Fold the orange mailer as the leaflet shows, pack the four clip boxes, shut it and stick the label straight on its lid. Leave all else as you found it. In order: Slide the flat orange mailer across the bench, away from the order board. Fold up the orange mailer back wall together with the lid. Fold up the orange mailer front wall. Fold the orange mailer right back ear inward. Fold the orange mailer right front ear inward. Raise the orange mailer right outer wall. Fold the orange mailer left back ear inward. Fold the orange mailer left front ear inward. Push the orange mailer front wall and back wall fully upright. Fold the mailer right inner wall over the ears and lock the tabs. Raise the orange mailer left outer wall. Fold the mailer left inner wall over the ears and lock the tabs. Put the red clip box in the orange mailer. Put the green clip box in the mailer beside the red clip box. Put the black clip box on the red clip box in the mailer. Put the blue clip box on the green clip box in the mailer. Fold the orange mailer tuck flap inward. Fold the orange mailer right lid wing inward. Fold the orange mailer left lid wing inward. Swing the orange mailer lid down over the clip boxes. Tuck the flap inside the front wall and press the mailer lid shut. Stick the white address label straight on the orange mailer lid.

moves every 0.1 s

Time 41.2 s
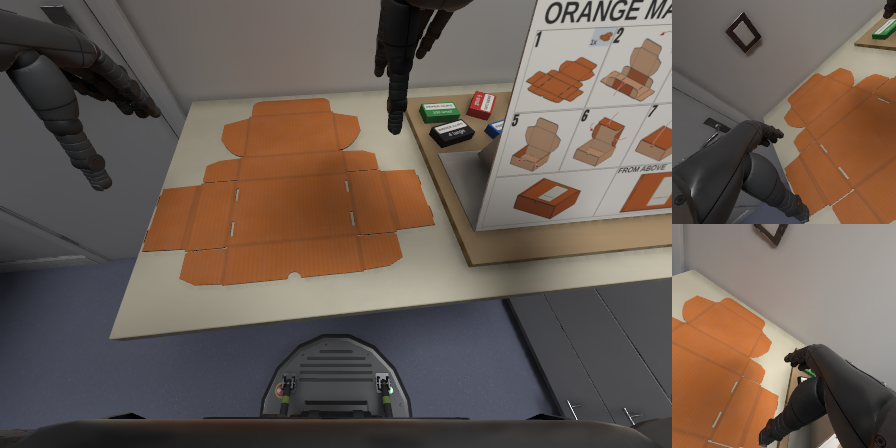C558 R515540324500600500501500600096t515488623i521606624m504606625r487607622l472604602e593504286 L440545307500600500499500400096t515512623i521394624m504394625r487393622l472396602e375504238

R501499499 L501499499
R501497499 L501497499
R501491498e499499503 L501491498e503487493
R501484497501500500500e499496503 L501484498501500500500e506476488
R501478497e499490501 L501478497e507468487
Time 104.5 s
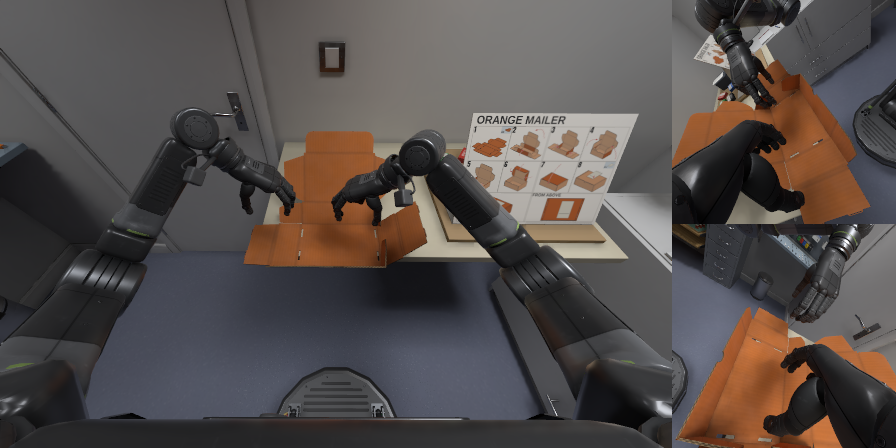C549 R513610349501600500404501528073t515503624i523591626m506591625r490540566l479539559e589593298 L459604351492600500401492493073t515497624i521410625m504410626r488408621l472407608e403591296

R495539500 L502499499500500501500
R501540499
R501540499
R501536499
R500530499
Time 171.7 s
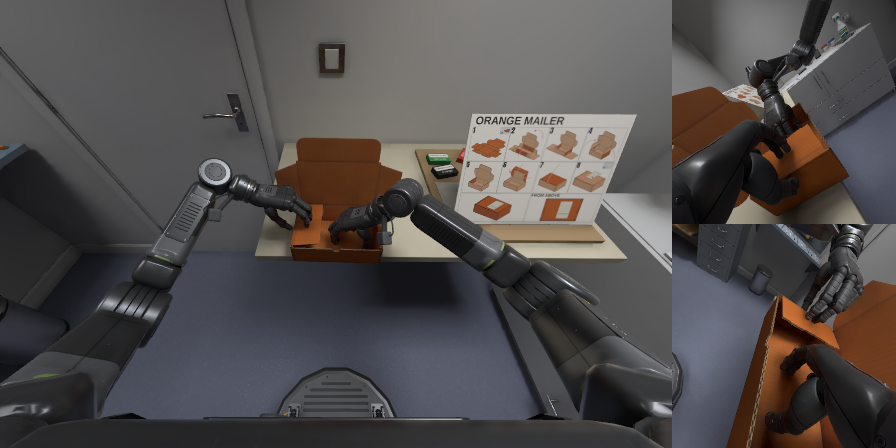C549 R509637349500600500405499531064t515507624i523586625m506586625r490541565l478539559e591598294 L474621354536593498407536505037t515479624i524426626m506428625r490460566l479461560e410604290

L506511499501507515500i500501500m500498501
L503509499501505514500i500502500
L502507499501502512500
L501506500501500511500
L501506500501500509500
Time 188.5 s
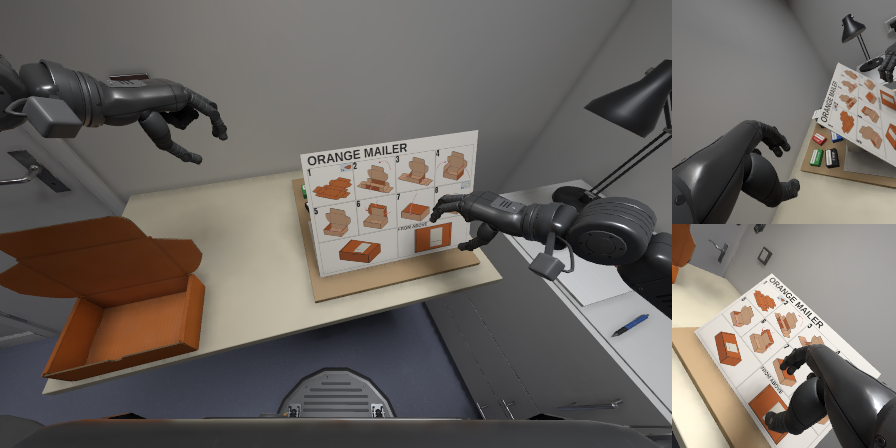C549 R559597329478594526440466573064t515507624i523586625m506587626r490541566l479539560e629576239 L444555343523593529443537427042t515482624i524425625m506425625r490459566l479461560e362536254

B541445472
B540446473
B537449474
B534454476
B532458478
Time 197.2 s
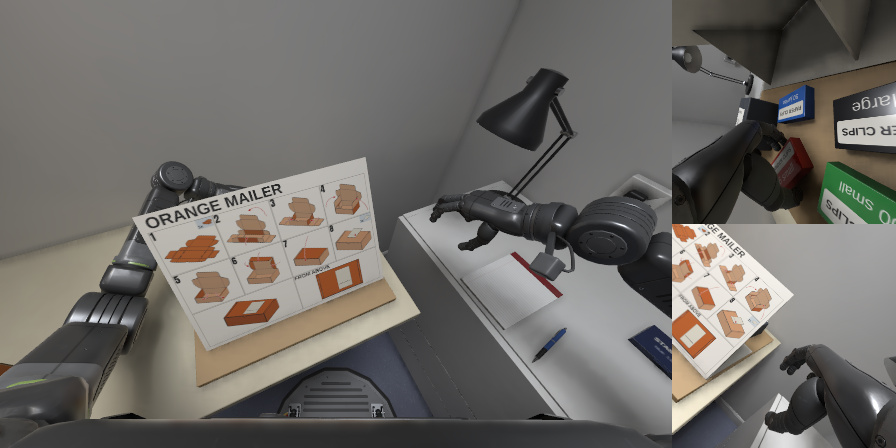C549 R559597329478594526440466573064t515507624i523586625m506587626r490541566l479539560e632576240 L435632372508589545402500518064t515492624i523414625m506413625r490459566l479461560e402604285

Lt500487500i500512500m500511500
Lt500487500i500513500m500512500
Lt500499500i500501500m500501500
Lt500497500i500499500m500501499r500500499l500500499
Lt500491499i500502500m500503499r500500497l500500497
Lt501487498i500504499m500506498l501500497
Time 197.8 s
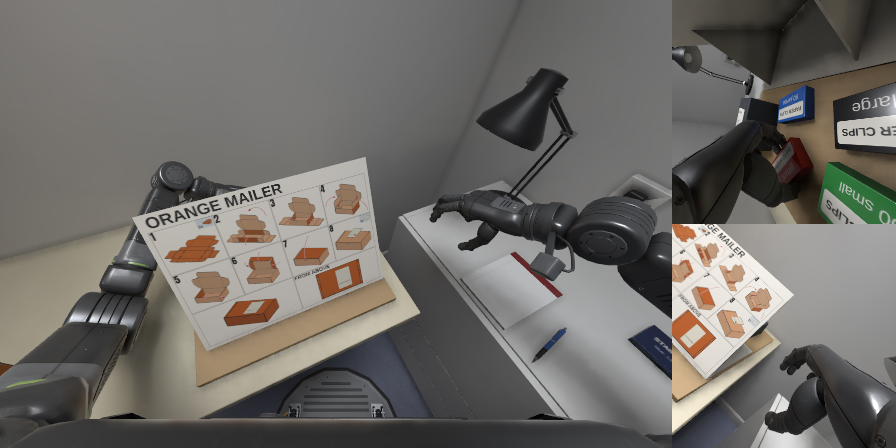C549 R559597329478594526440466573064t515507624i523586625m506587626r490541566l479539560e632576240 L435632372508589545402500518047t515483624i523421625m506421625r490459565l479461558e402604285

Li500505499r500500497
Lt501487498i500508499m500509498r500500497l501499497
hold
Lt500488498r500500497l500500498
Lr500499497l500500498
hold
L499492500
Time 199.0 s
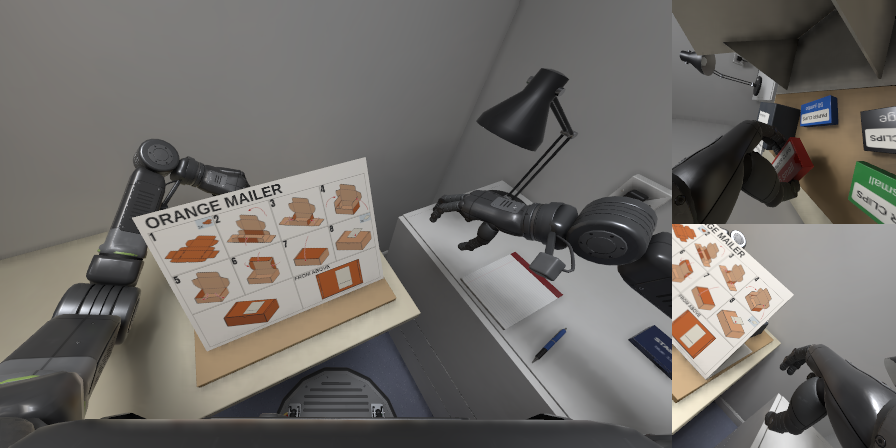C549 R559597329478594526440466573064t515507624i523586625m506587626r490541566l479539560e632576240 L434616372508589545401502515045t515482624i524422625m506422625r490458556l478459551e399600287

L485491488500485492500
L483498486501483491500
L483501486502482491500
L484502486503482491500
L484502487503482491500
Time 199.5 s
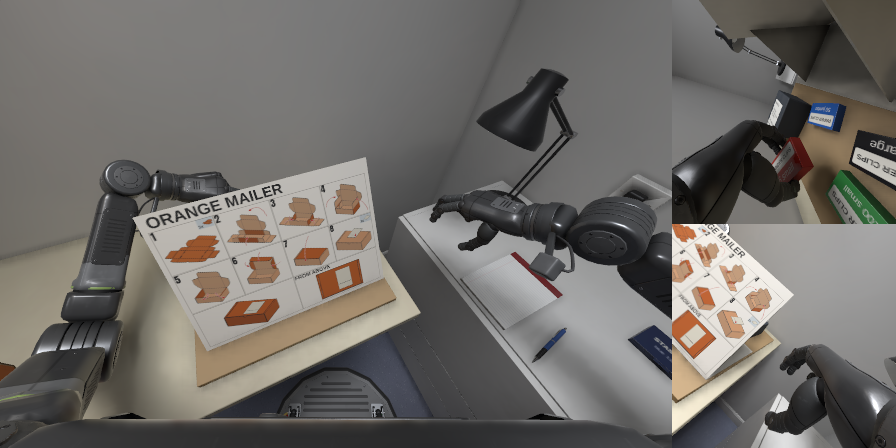C549 R559597329478594526440466573064t515507624i523586625m506587626r490541566l479539560e632576240 L427614366508587549402516488045t515482624i524422625m506422625r490457556l478458551e395608272

L485502487503483491500
L484500485504483491500
L484499482504483492500
L482497477504482492500
L481494471504482492500e509516458
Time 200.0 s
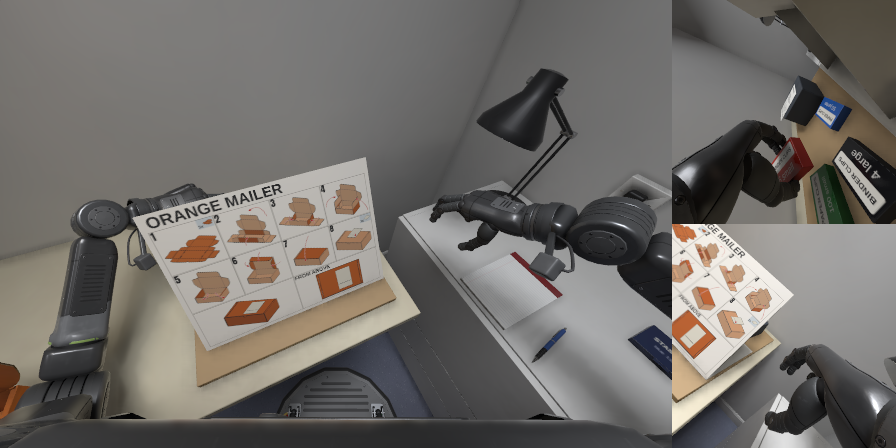C549 R559597329478594526440466573064t515507624i523586625m506587626r490541566l479539560e632576240 L419615358505583556414532460045t515482624i524422625m506422625r490457556l478458551e395616253

L479490464504483493500e511514455
L478486458503484493500e511510453
L478482454502486494500e510506454
L479480452501488494500e509503457
L481479451500490495500e508500461
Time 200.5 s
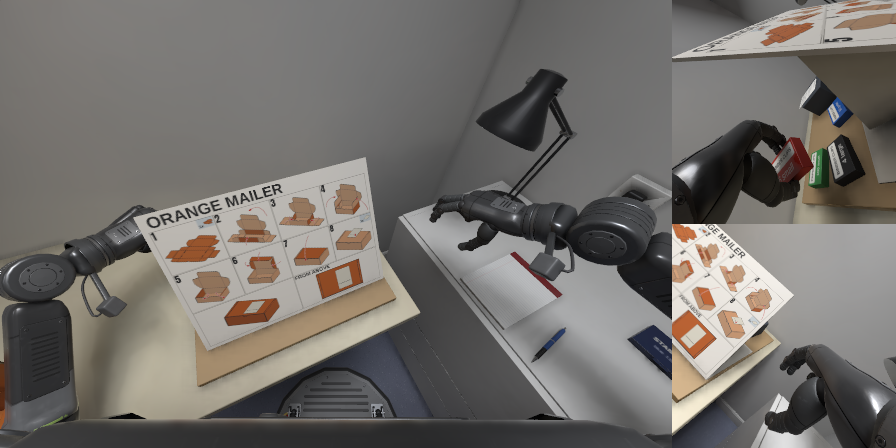C549 R559597329478594526440466573064t515507624i523586625m506587626r490541566l479539560e632576241 L406606335498579562436546439045t515482624i524422625m506422625r490457556l478458551e401621230

L481478451499492496500e507497464
L482477452499494496500
L483476452498496496500
L484476453498497496500
L485475453498497497500
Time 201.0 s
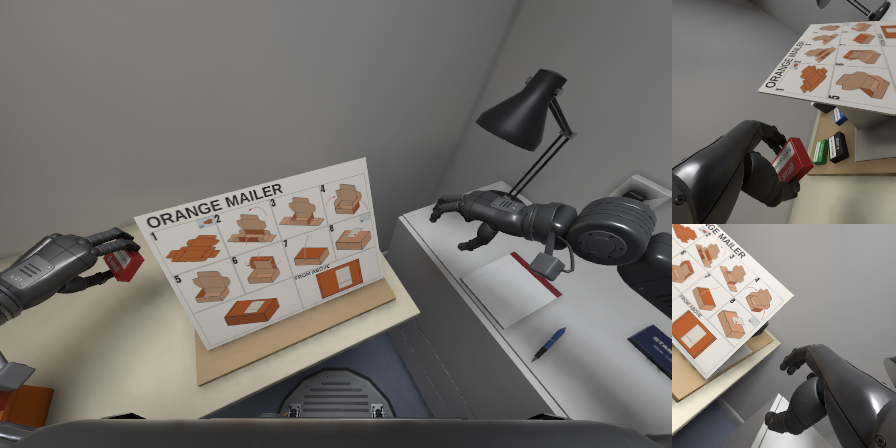C549 R559597329478594526440466573064t515507624i523586625m506587626r490541566l479539560e632576241 L397596312496579561446549432045t515482624i524422625m506422625r490457556l478458551e404618212

L485476452497497497500
L484476452497498497500
L484477453497498497500
L483478452497497497500
L481479451496496497500
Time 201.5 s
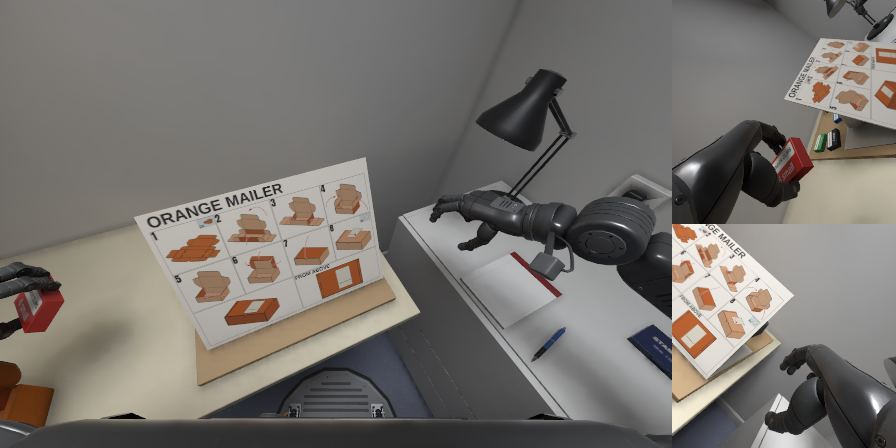C549 R559597329478594526440466573064t515507624i523586625m506587626r490541566l479539560e632576241 L389583286497582557453549427045t515482624i524422625m506422625r490457556l478458551e404612200

L480480451496496498500
L478484452496494499500
L476488452496492499500
L474493453495490500500t501486498m500507499
L471498454494488501500
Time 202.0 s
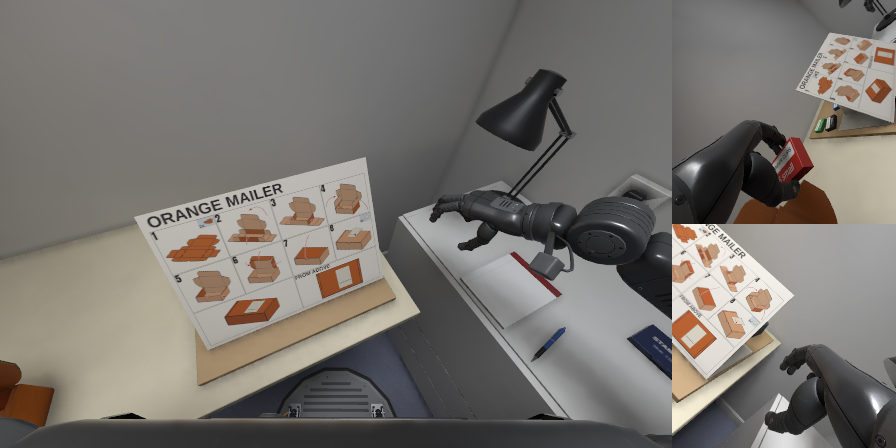C549 R559597329478594526440466573064t515507624i523586625m506587626r490541566l479539560e632577241 L376575257491586550465544417045t515482624i524422625m506422625r490457556l478458551e405605190

L469505459493485502500
L468513465492483503500
L469519474491483504500
L471524481491483505500
L472527487491483505500
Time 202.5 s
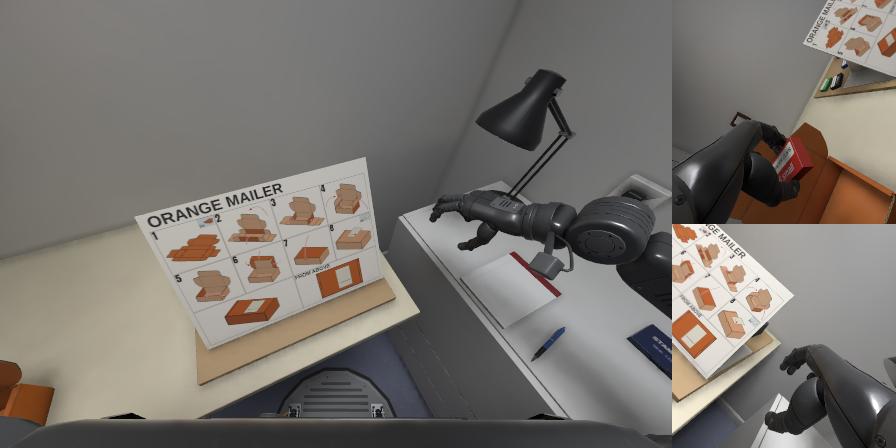C549 R559597330478594526440466573064t515507624i523586625m506587626r490541566l479539560e632577242 L361581240475591534487532406045t515482624i524422625m506422625r490457556l478458551e411604184

L474529492491483505500
L474531495490483505500
L474532496490483504500e510511506
L473533496490483504500e508510507
L472533496490483503500e506509507
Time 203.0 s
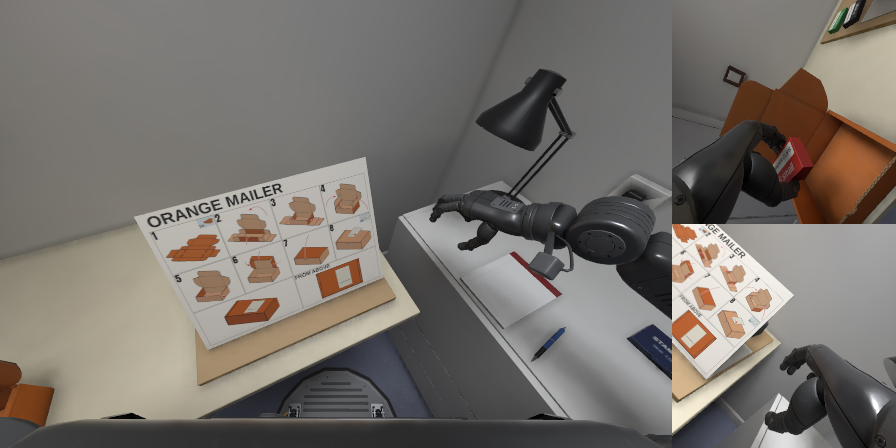C549 R559597330478594526440466573064t515507624i523586625m506587626r490541566l479539560e632577242 L346597235461592509515515402045t515482624i524422625m506422625r490457556l478458551e417608186

L472533496489484503500e503508507
L472534496489484502500
L478527498491487501500
L489513501496493501500
hold
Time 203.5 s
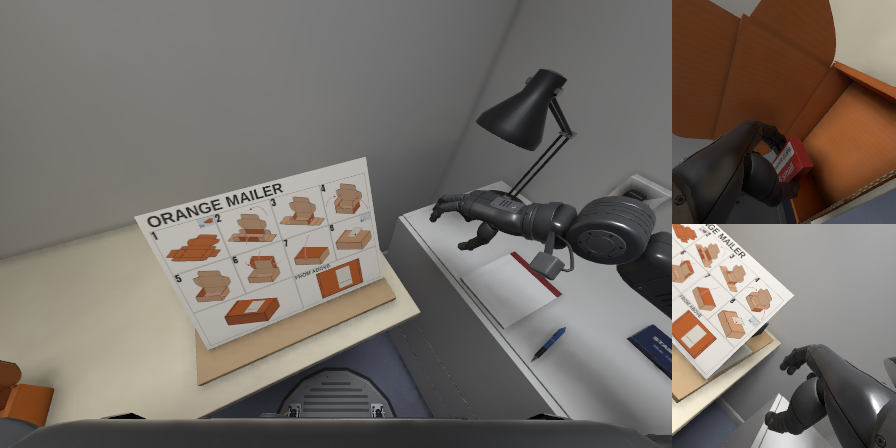C549 R559597329478594526440466573064t515507624i523586625m506587626r490541566l479539560e633576241 L333613231459589482540500408045t515482624i524422625m506422625r490457556l478458551e417611189

hold
hold
hold
hold
L500500503
hold
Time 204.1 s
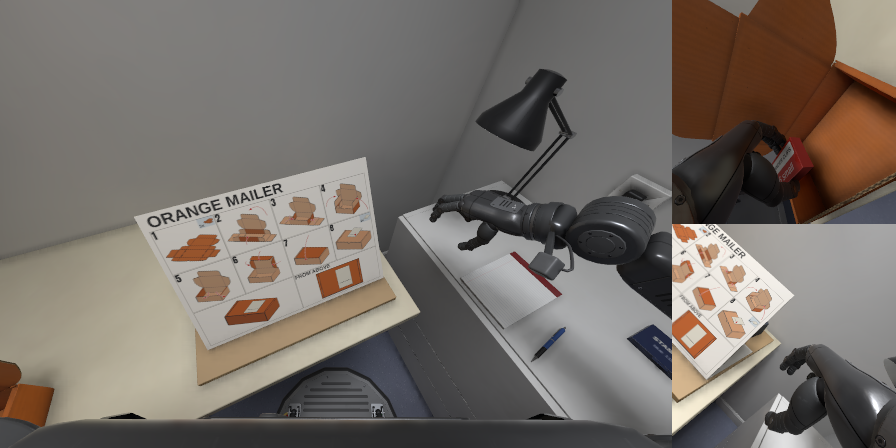C549 R559597329478594526440466573064t515507624i523586625m506587626r490541566l479539560e632576241 L333613231458589482540500409045t515482624i524422625m506422625r490457556l478458551e417611189

hold
hold
L497511506500501500500
L495524510t502486498
L496531508
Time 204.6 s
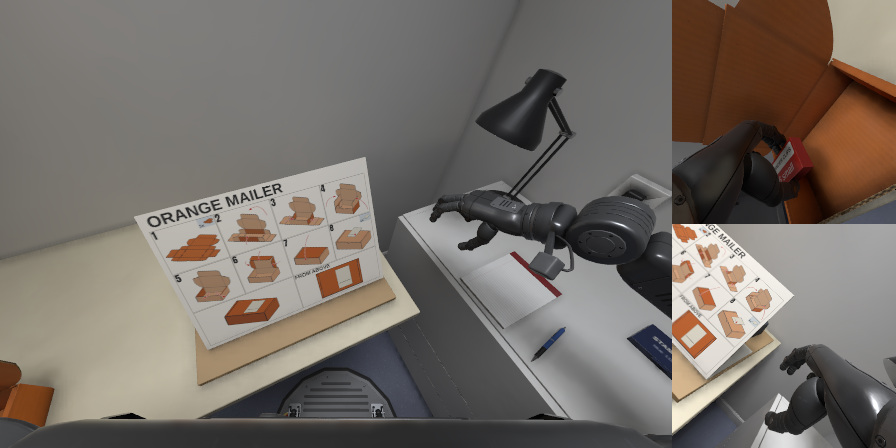C549 R559597329478594526440466573064t515507624i523586625m506587626r490541566l479539560e632576242 L332618234458589482540500408045t516482624i524422625m506422625r490457556l478458551e418613191

L499531504
L500530502
L501528501e514509507
L501523501e511507507
L501517501500501500500e508505505
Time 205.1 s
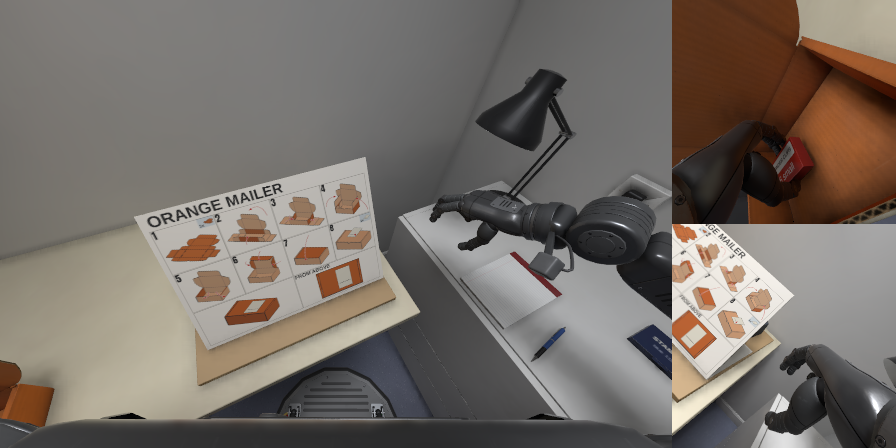C549 R559597329478594526440466573064t515507624i523586625m506587626r490541566l479539560e632576241 L331633234458589482540500408045t517482624i524422625m506422625r490457556l478458551e425618195

L500508501
L500502501
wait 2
Lt500493499i500503500m500504499
Lt501500500i501500500m500501500
Lt500501500i500499500m500499500
Lt500501500i500498500m500498500
Lt500501500i500497500m500497500
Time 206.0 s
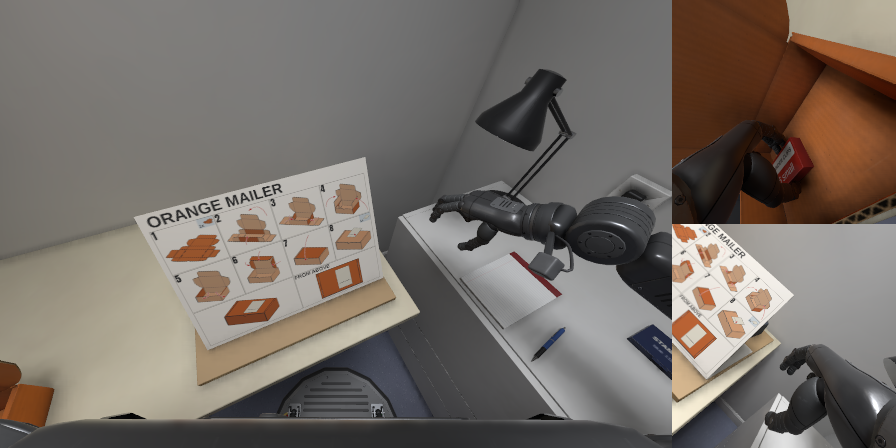C549 R559597329478594526440466573064t515507624i523586625m506587626r490541566l479539560e632577241 L331635234458589483539501408049t516485624i523421625m507420625r490457556l478458551e425618195

Lt500502500i500496500m500497500
Lt500508500i500491500m500495500r500500503l500501503
Lt499506500i501490500r500501504
Li501490500r501503505l501502506
Lr500502505l501501503
Lr500500504
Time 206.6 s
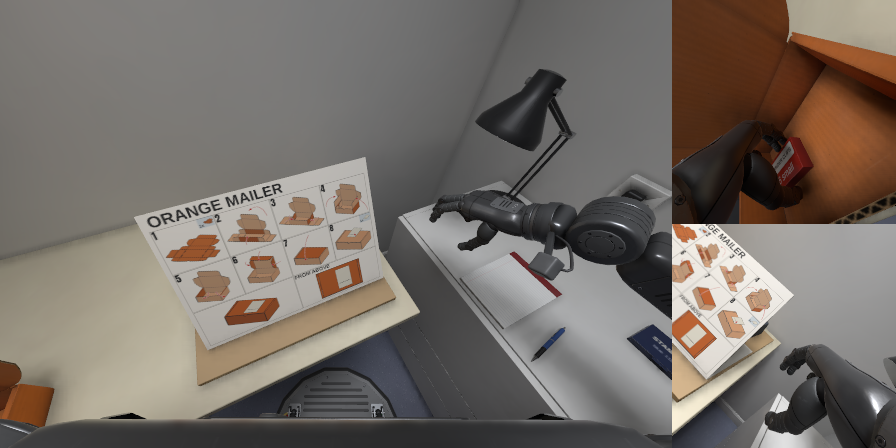C549 R559597329478594526440466573064t515507624i523586625m506587626r490541566l479539560e632577241 L331635234458589483539501408063t515491625i523411625m507415625r490460562l478461556e425618195

Li501498501r500499503l500500502
Lr500500502
Lr500500502
L499493501i501499500l501500502
L499479501i501500500r500500501
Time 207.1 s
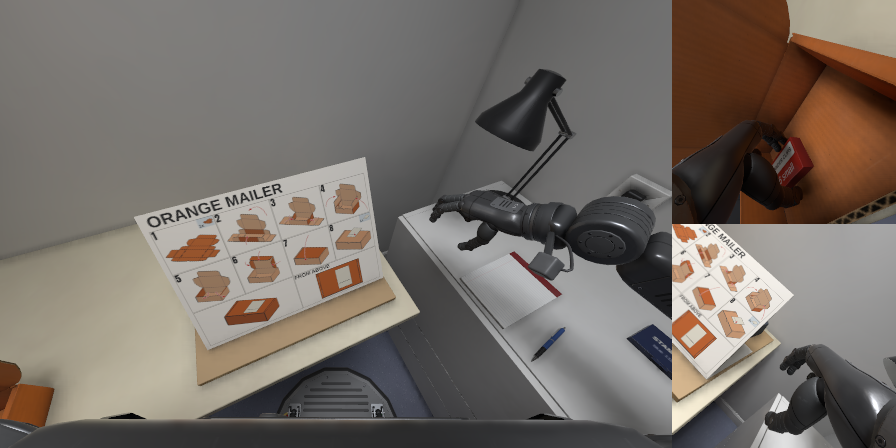C549 R559597329478594526440466573064t515507624i523586625m506587626r490541566l479539560e632576241 L332635234458589483539501408064t515491624i524410626m507415625r490459565l478461558e425618195

L499467501i500503500
L500464501i499504500
L500463501i499504500
L500464501
L499472501e485491497
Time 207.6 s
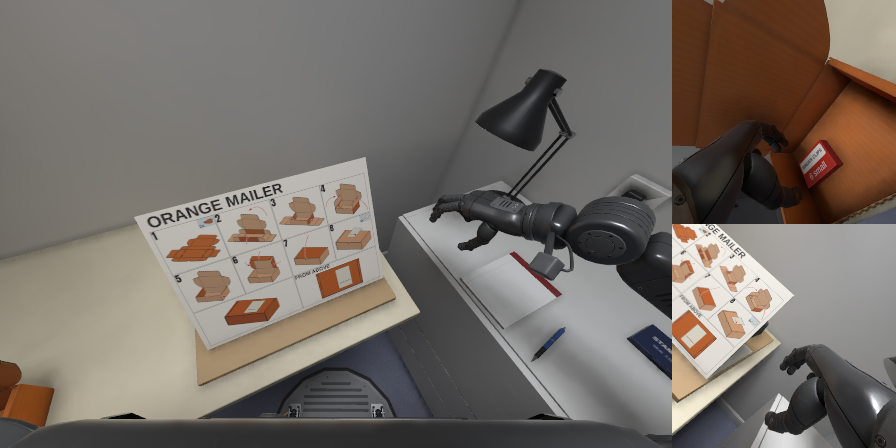C549 R559597329478594526440466573064t515507624i523586625m506587626r490541566l479539560e632576241 L331617234458589483539501408062t515491624i523415626m507415625r490459566l479461559e417612191

L499485501
hold
hold
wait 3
L500500500
hold
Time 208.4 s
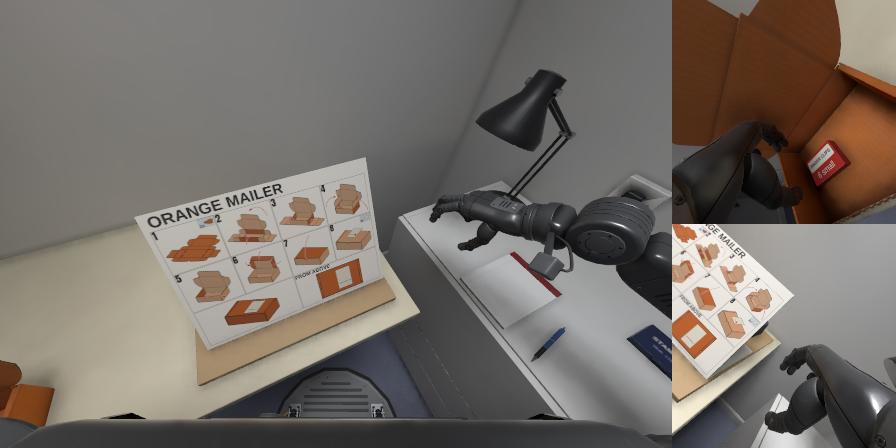C549 R559597329478594526440466573064t515507624i523586625m506587626r490541566l479539560e632577241 L331613234458589483539500408062t515491624i523415626m507415625r490459566l479461559e415611191

hold
hold
L516497499504503495500t500506500i500494500m500493500
L531494498509507490500t500512500i500488500m500488500
L538493497511509488500t500515500i500486500m500485500
L538494498511509487500i500490500
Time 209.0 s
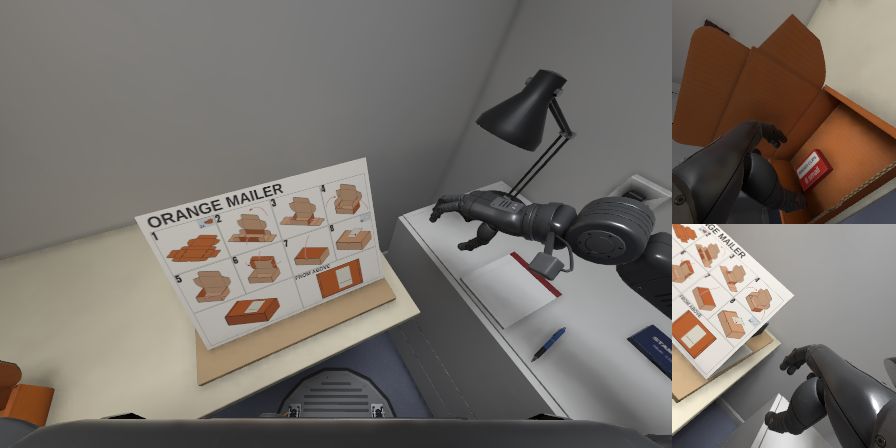C549 R559597329478594526440466573064t515507624i523586625m506587626r490541566l479539560e632577241 L342612233467594495532506405085t515503625i524403626m507404626r490459566l479461559e419611188

L538495499510510487500e512501496
L537496500509511486500
L537498504507512487500
L539501507505513487500
L541505513503515488500
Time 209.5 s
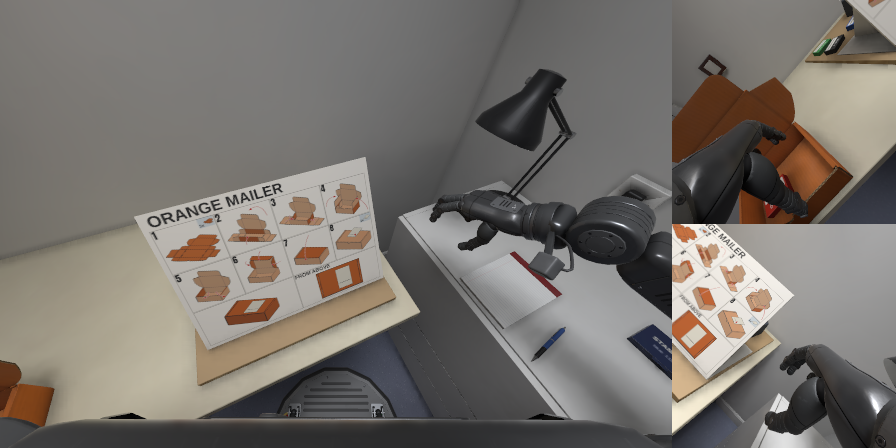C549 R559597329478594526440466573064t515507624i523586625m506587626r490541566l479539560e632576242 L363611235491599513515514402093t515508624i523400626m507399625r490459566l479461559e425611186

L541509518502516489500e513495491
L540513523499517491500e512495491
L539516526497517493500e508493490
L538519531496517495500e503493492
L538521534495517496500
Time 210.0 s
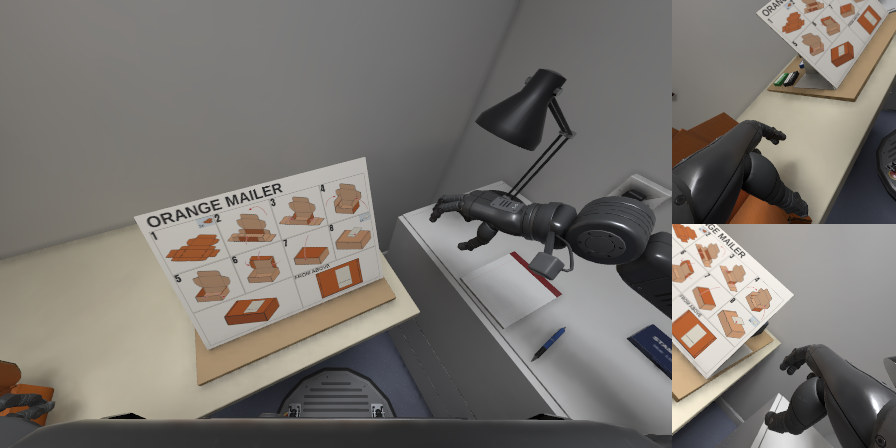C549 R559597329478594526440466573064t515507624i523586625m506587626r490541566l479539560e632576242 L384618246509599510487511401093t515508624i523400626m507399625r490459566l479461559e430609182

L535520537494518498500e490498501
L532519541494518500500e479496503
L528516544496517501500e471501511
L525512548497517501500e466510522
L522508551498516501500e461512534
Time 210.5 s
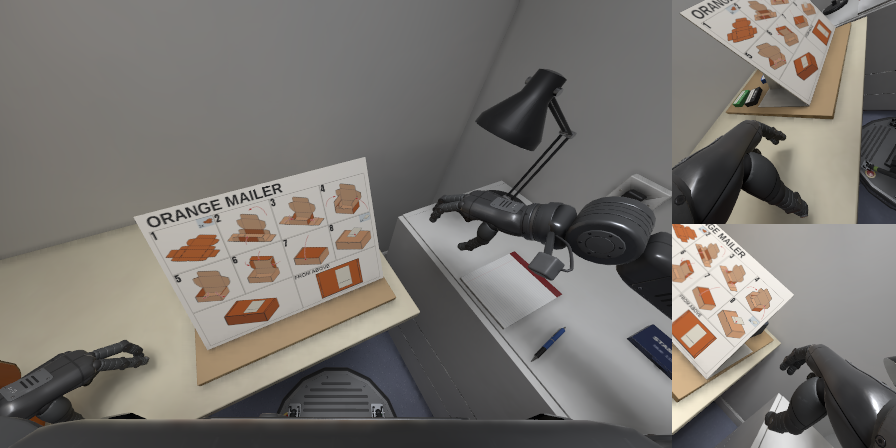C549 R559597329478594526440466573064t515507624i523586625m506587626r490541566l479539560e632576241 L401627267510599498457502410093t515508624i523400626m507399625r490459566l479461559e418610187

L519504553499515502500e459510541
L514501553500514501500e459508546
L511497554501514501500e460505551
L508494555502513501500
L506492555503512500500
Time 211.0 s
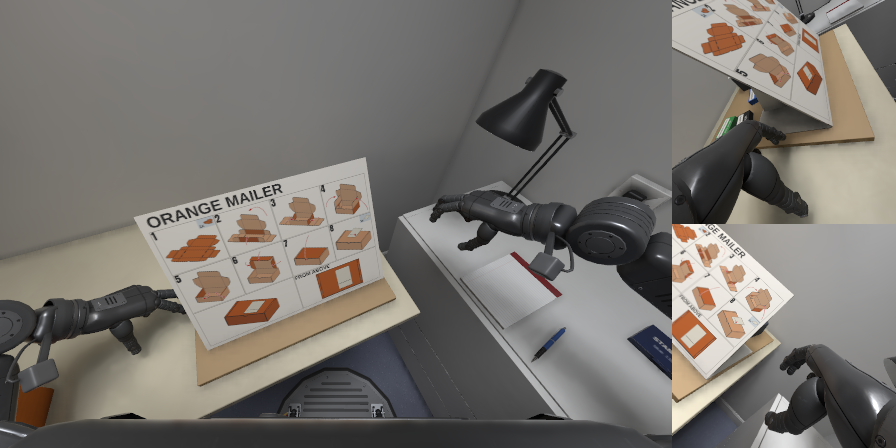C549 R559597329478594526440466573064t515507624i523586625m506587626r490541566l479539560e632576241 L409628291507600494436500423093t515508624i523400626m507399625r490459566l479461559e396613213

L503490555503512500500
L502489555504511500500
L500488555504510499500e484491556
L500487554504510499500e490491556
L499486554504510499500e493489556
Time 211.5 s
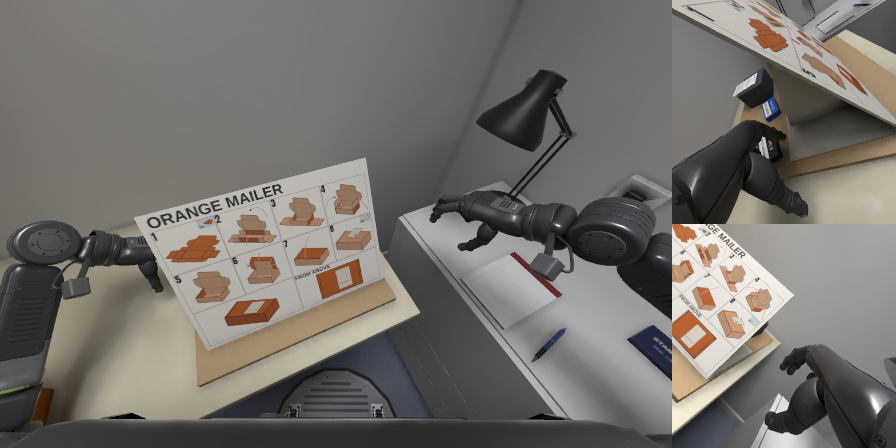C549 R559597329478594526440466573064t515507624i523586625m506587626r490541566l479539560e632577241 L411623322506600498420504440093t515508624i523400626m507399625r490459566l479461559e385608242

L499486554504510499500e498488556
L499486554504510498500
L500486554504511498500
L501487554504510498500
L501487550504509499500
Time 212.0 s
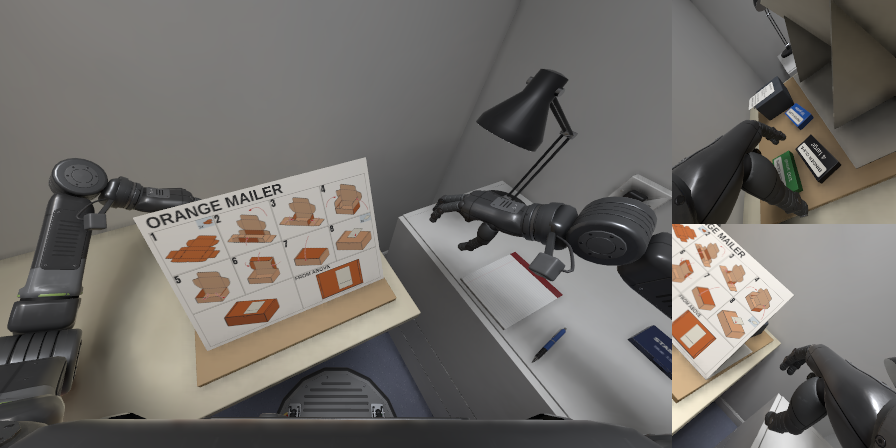C549 R559597329478594526440466573064t515507624i523586625m506587626r490541566l479539560e632576240 L411616350509600502411509456093t515508624i523400626m507399625r490459566l479461559e387600271

L500491531503506499500
L500496511
hold
hold
hold
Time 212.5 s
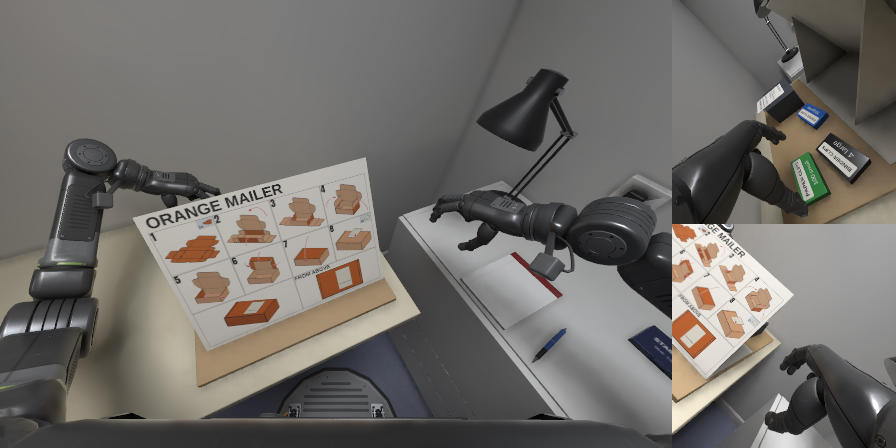C549 R559597329478594526440466573064t515507624i523586625m506587626r490541566l479539560e632576240 L411614358510599504408511461093t515508624i523400626m507399625r490459566l479461559e389597280

hold
L500511501
L500523502500501500500
L501528501
L500525501
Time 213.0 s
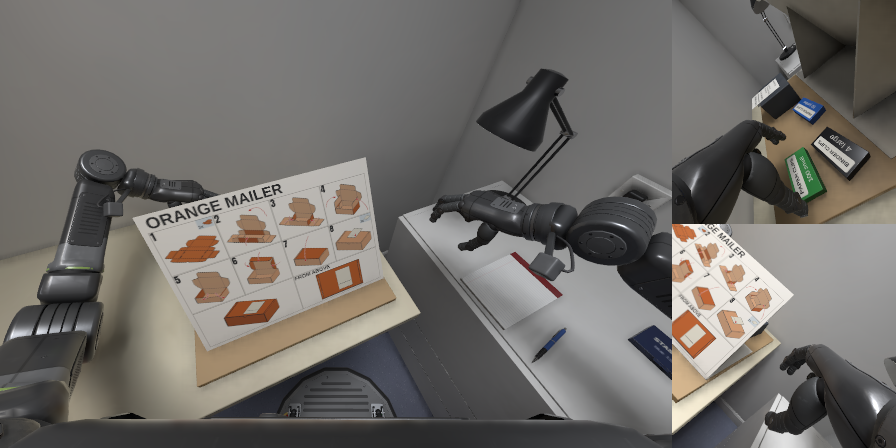C549 R559597329478594526440466573064t515507624i523586625m506587626r490541566l479539560e632576240 L411621358510599504408511462093t515508624i523400626m507399625r490459566l479461559e391599279

L500523500
L500521500
L500518499
L500514500
L500507500
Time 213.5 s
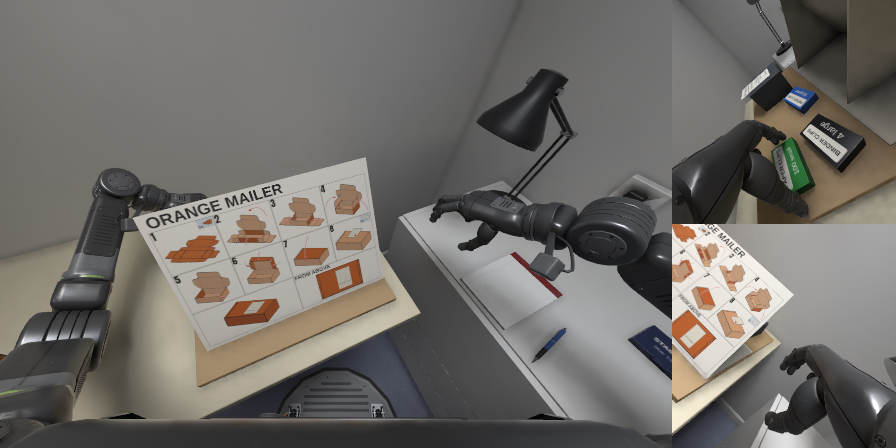C549 R559597329478594526440466573064t515507624i523586625m506587626r490541566l479539560e632576240 L411632358510599504408511462093t515508624i523400626m507399625r490459566l479461559e392602277

hold
hold
Lt500495500i500501499m500505500
Lt500489500i500507499m500511500
Lt500488500i500507499m500512500
